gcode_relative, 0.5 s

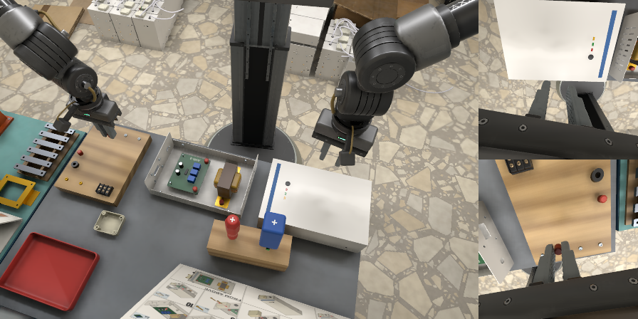R 405 -366 104, 0 0 -100, -15 -99 0, 12. L 459 206 193, 0 0 -100, -32 -95 0, 26. Base. Camera 844 47 794, -50 -6 -86, -13 99 0

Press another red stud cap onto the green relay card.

T1 G91 G1 X50.7 Y101.4 Z-0.5 A0.0 B0.0 C0.0 S0.0
